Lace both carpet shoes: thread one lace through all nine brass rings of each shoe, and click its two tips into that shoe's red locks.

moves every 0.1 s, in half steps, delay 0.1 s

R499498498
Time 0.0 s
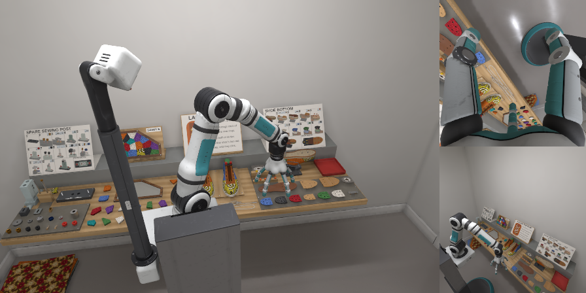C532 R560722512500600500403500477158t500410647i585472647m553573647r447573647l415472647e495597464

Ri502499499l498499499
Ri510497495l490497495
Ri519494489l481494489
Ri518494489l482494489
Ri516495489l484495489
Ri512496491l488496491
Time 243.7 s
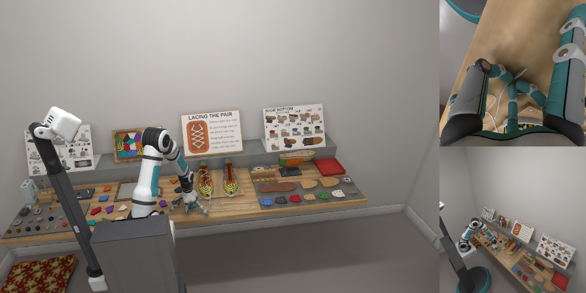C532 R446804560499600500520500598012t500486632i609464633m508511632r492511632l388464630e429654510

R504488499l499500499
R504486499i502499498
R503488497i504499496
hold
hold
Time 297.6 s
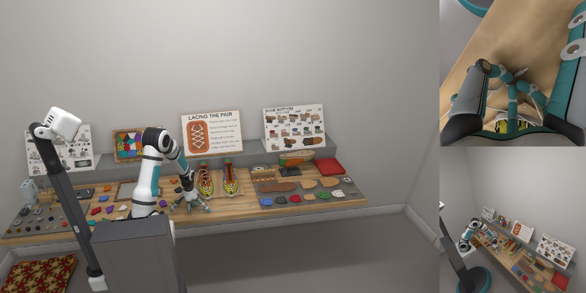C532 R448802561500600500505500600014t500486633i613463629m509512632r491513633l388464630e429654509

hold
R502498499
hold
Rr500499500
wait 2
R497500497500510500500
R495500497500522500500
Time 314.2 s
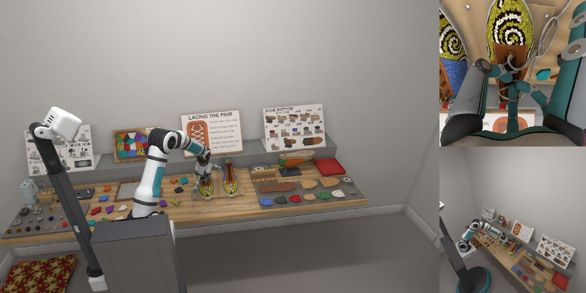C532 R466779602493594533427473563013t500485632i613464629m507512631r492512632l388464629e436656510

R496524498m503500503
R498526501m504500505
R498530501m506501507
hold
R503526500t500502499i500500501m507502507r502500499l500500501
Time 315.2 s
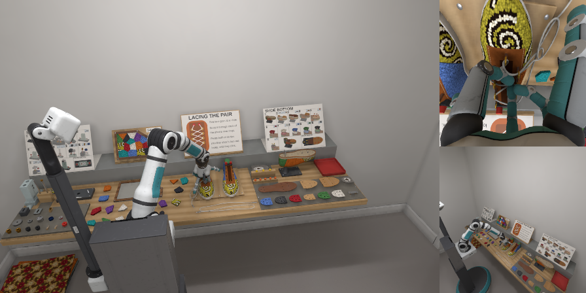C532 R465781602493594534427472562006t500491629i607465634m504510623r491509630l393465633e436657511

Ri494502504l506502504
Ri494502504l506502504
Rt500501500i493502504m501502506l506502504
Ri493502504l507502504
Ri493502504m500502505l507502504
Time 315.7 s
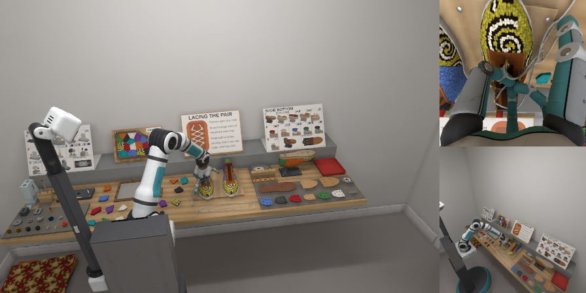C532 R465783602493594533427473563002t500492628i599468640m506507624r493507630l401468639e436657512

Rt500501500i494502503r503499499l507502504
R502508499i494502503l505502503
R502498496r503498499l504501502
R502486493t500501500
R502476493m499501504
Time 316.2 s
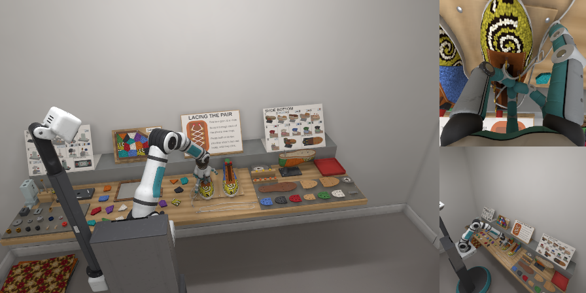C532 R465782601493594533427473563002t500493628i590471645m506507627r493507631l410471645e436656511

R502470493t500501500m498500501r503498498
R501472494t500500501m499500501r502499499
R500478497t500501501m498499500r503499499
R500486500t500497504i524492484m501502503r500502502l477493484
Rt500501504m498500503r502499502
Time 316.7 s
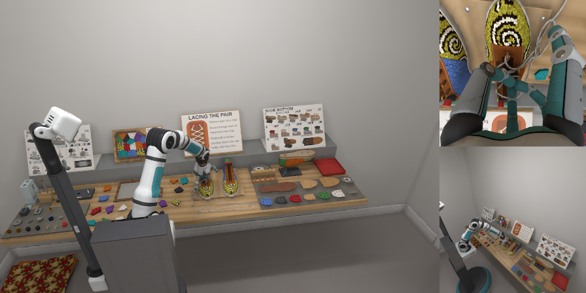C532 R465776601493594533427473563001t500494630i590471645m507508630r494507631l410471644e434654508

R500498497t500502502m498499502r503498501
Rt500504500m497497500r504496501
Rm496496500r504496501
Rm495495501
Rt500503498i499500501m497498498r504497497
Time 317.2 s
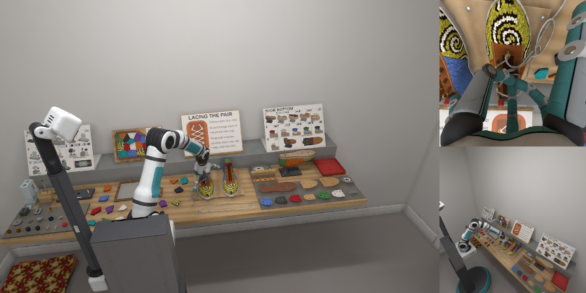C532 R465776600493594532427473563000t500494634i613463629m507507635r494506636l388464629e434654508

Rt500504497i498501502m497498496r505496496l501500501
R497492497500502497500t500502497m498500496r504498496
R495488497498504494500t500497498i499500500m499502498r500502497l500500501
R488494495495510488500t500494499i501499498m501504499r498506498l499500500
R482504491493516482500t500494500i502499498r498505498
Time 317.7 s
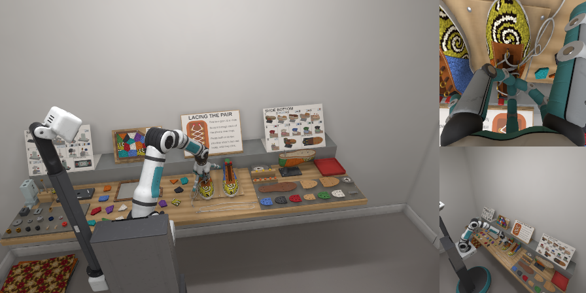C532 R465774600497595531428476565002t500492633i610464631m507507633r494506634l387463629e432653507

R477510491492518475500t500496500
R477512491492518475500
R481510493495516478500
R488508495497514484500
R485510494497512484500
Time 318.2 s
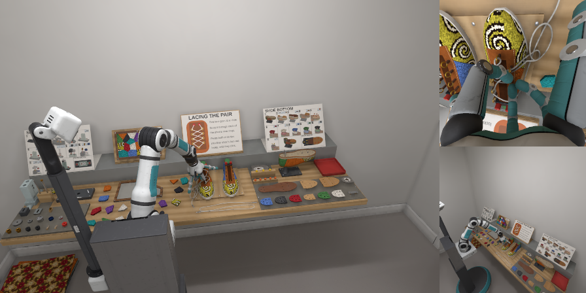C532 R460777598520595525436494576010t500487633i613463629m508510633r492510633l387464629e426652508

R481516493496514480500
R476520494495516475500
R475522495495518473500
R482520497498514478500
R490516498500508487500
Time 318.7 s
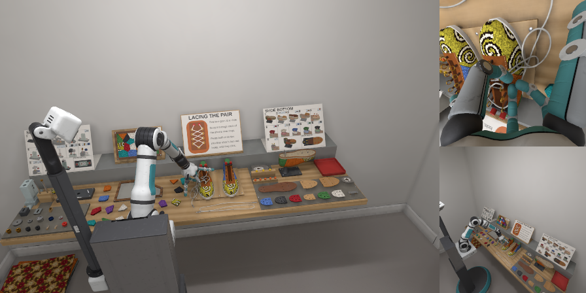C532 R455782597542589517447509584010t500487633i613463629m508510633r492510633l387464629e419656514

R497508497
hold
hold
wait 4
R503500497
hold
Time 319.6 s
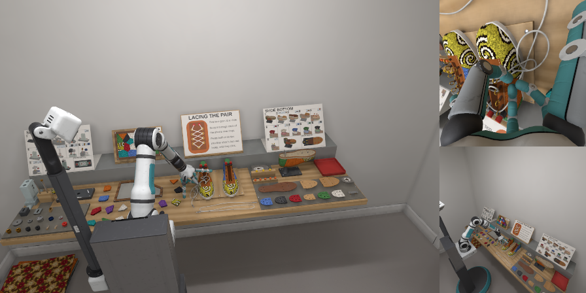C532 R454784597545588516449511585010t500487633i613463629m508510633r492510633l387464629e419657516

hold
R500498497
hold
R500500497
R502508499
R502518499
R503522500
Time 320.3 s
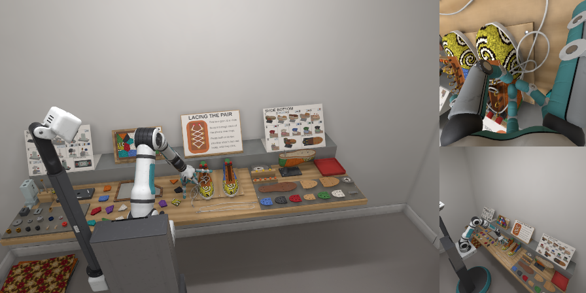C532 R455786597545588516449511585010t500487633i613463629m508510633r492510633l387464629e419657517

R504520499
R507514499
R507510499
hold
hold
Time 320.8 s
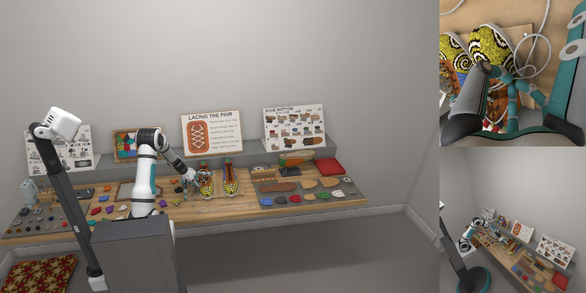C532 R456790597545588516449511585010t500487632i613463629m508510633r492510633l387464629e419659519

Rt500501501m498499500r501499500
R502500499t500504501m496496500r503496500
hold
Rt500505500m496495500r504496499
Rt500505500m495494500r505495501
Rt500505500m495494500r505495501
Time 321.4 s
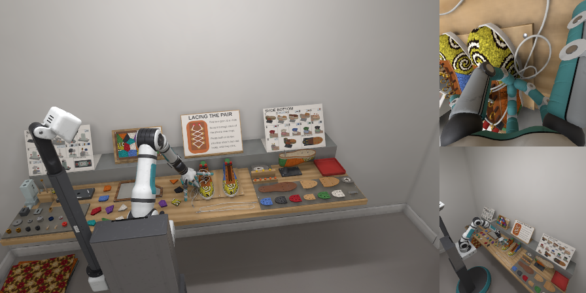C532 R456790597545588516449511585001t500493633i613463629m506506635r494507634l387464629e420659519

Rt500505500m494494498r506495500
Rt500507499r506495498
Rt500505495i499501501m494496495r505496496
Rt500509492i495502505m491492492r507492493l503501503
R504502499t500511489i494502505m490490489r509490490l507502506
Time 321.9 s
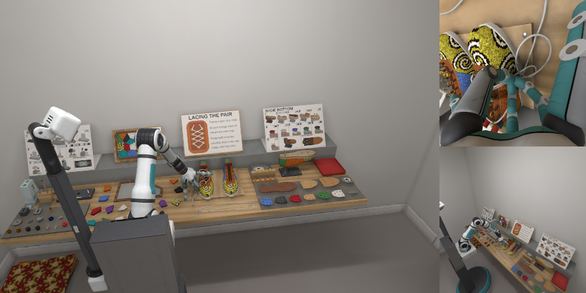C532 R455790597545588516449511585000t500494636i612464630m506504638r495505637l387464630e419659519

R500496497i494502505l508502506
R495492497i494502505l507502505
R492488496t500510491i494502505m491492491r508492492l506502505
R492488496t500508493i494502504m492494493r507494494l506502504
R495490497t500507494i494502504m493495494r506494495l506502504
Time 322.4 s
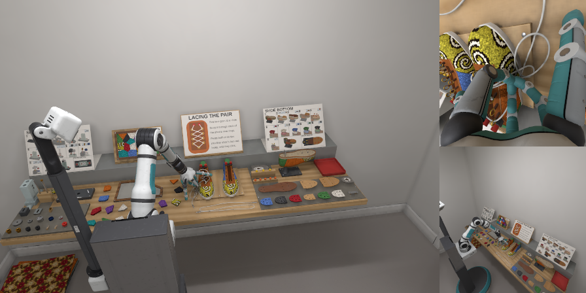C532 R454788597545588516449511585000t500494635i603467638m506503637r495504637l397467638e419658518

hold
R500498500i495501503l505502503
hold
Rl504501502
Ri498501501
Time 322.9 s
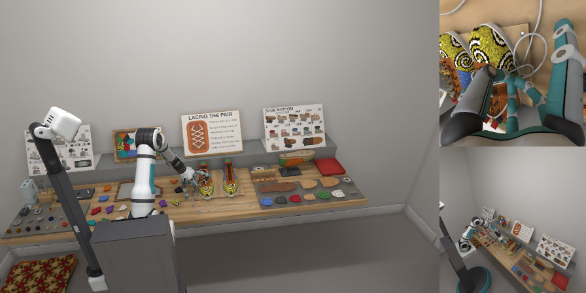C532 R453788597545588516449511585000t500494635i595469642m506504637r494504637l406470643e418658518

Rl502501501
Ri498501501l502501501
R500498497i498501501
R493492495499502506500
R485484494499504511500i498501501
R481480493499506514500
R480480491498508517500i499500500
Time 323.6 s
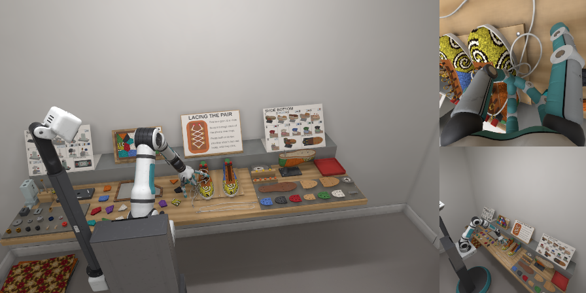C532 R451785596540591514451508587000t500494635i592470644m506504637r494504637l408470644e418656516

R478476492500508518500r507495494
R479470494498508520500t500508493i499500500m492494493r507494494l501500500
R487460500497512521500t500509492m491493492r508493493l502500501
R495448509495514522500t500505495i502500499m494496495r506496496l499499499
R501438517496516524500i507498497r506496495l493498497
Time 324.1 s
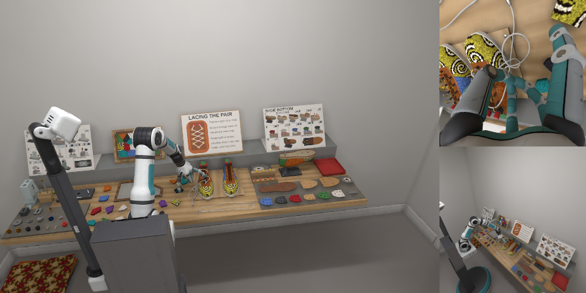C532 R446776596524597509459502591000t500494635i591471644m506504637r494504637l409470644e420653511

R502434522496518524500t500506494i508497496m493495494l491497495
R507436533495518522500i502499499l497499498
R510442549494516518500t500504496m494497496r505497496
R512450565496514514500t500503497i503499498m495498497r505498497l497499498
R513456572498512510500i507498495l493498496
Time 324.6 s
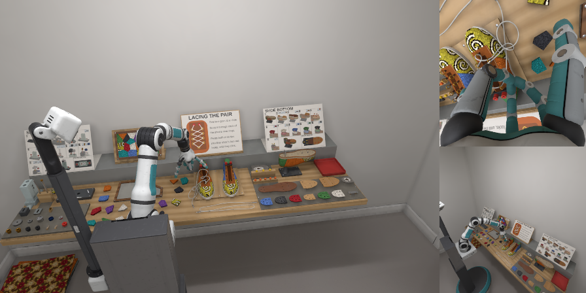C532 R447760607507600503473499596000t500493634i596469641m506504637r494504637l403468641e424656515

R516458573496510508500i508497495l492498495
R519460573496510508500i506498496
R526470569501512507500l497499497
R537480563504512505500i501500499
R545490551505510503500i501500499r504497497
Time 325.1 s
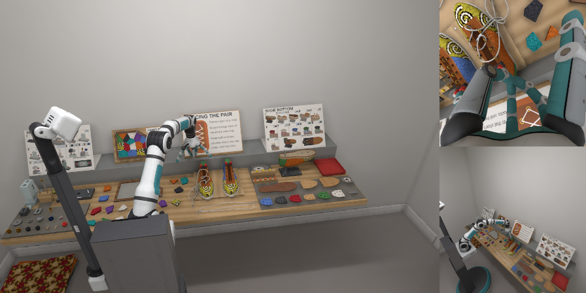C532 R453752627500600501484499599000t500493634i605466636m506504637r494504637l396466636e429670529

R547500541507508502500
R541502531506506501500l499500500
R529502520504504499500m496498497
R516500510
R506498501502502499500
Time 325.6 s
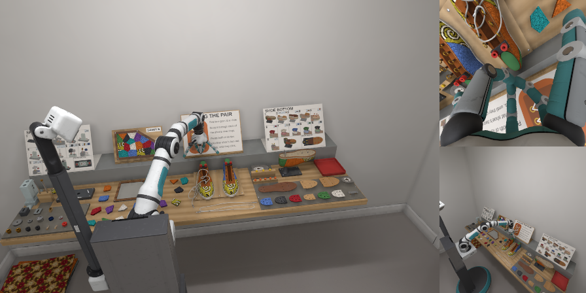C532 R462752635499600504488496599000t500493634i605466635m506504637r494504637l394466635e434679534

Rt500503497
Rr504498497
hold
Rt500503497i499500500m496498497l501500501
Ri499500501r504497497
Ri499500501l502500501
Ri498501502m496498497l501500500
Rl501500501
R499498498i498501502l502501501
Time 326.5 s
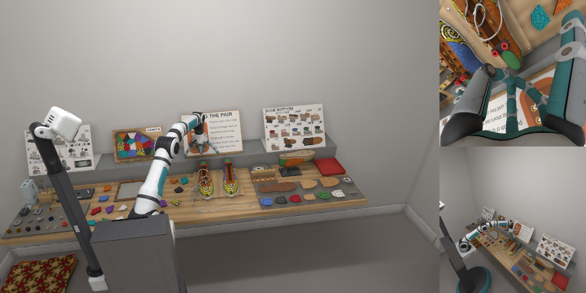C532 R462752635500600505489495599000t500493634i604466637m506504637r494504637l396466636e434679534

R499496498
Ri499500500l501500500
Rt500503497i501499499l501500500
Ri501500499
Ri499500500l500500501
R498502494502498499500t500502497i499500500m497498497r503498497l499500500
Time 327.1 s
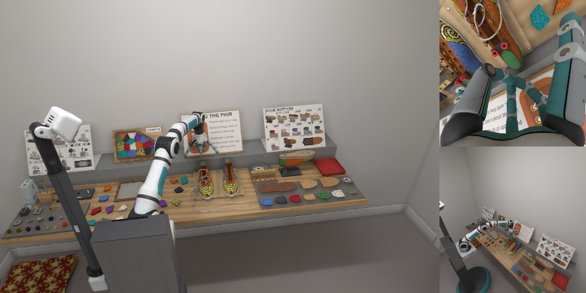C532 R462752635500600505489495599000t500493634i603466637m506504637r494504637l399467638e434679534

R494510484501496494500t500498498i504499497m500502497r500502497l495499497
R490520469498494488500t500492499i509497494m504508499r496508499l492497493
R486530455496490483500t500491499i509497493m506510499r494510499l490497492
R484538446496486480500t500493500i507498494m504507498r496507498
R481544440495484475500m501504498
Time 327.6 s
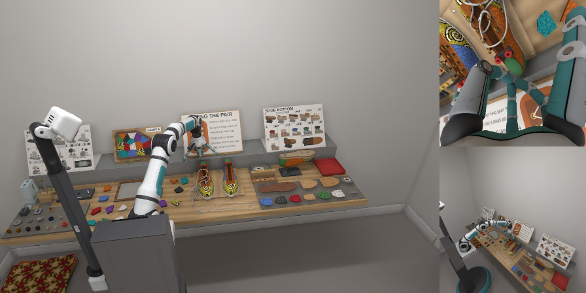C532 R460758628509600503482498598014t500485632i610464632m511511634r490511634l389464631e429670528

R481542443494484477500t500500501r500501499
R485534453495488481500r501500500
R491526464496492485500m499500500
R493520472497492490500r501500500
R491520471497492490500
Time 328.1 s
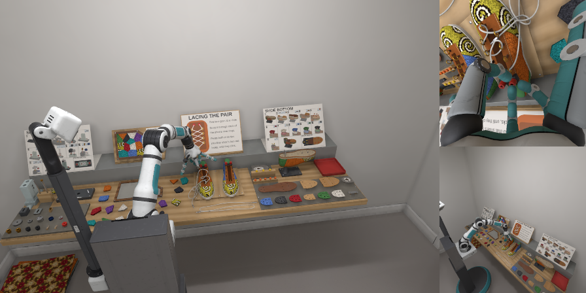C532 R457768616526596501471506596017t500484633i613463629m510513633r490513633l387464629e424664523

R488526461494490487500m499499500r501500500
R485538447492488481500
R483548439490484475500
R481548440490484475500
R485544447491486479500
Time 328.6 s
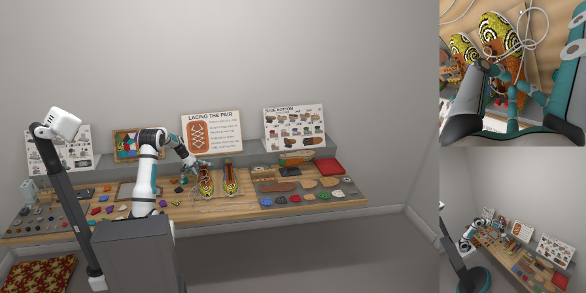C532 R454776605540592499463517592016t500484633i613463629m509512633r491513633l387464629e419661521

R492538462494490487500
R499532480496494493500
R504522492
R503510497
hold
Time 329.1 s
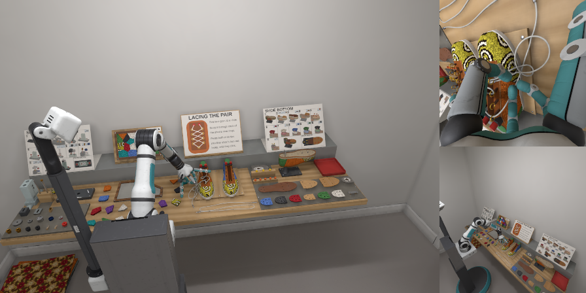C532 R452786597550586498459526587016t500484633i613463629m509512633r491513633l387464629e416663523

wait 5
R502498499
hold
hold
R504510499497500497500
R507520499495498494500
R509522498495498494500
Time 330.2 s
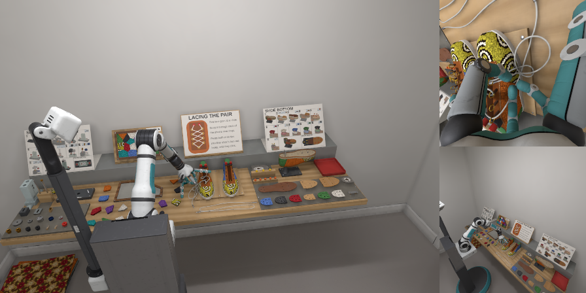C532 R453788597552586497459527587016t500484633i613463629m509512633r491513633l387464629e416664525

R507516496496500495500
R507512496
R507508496
R506504498
R503502497
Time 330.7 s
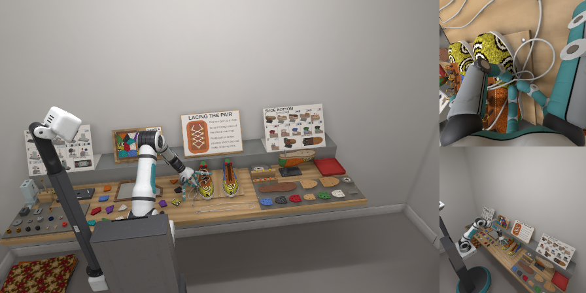C532 R455792597554584496459531586015t500484633i613463629m509512633r491513633l387464629e417667527

Rt500502500m499499500r501498500
Rt500505500m497496500r502496500
Rt500505500r502496500
Rt500505500m497496500r502496500
Rt500505500m497496500r503496500
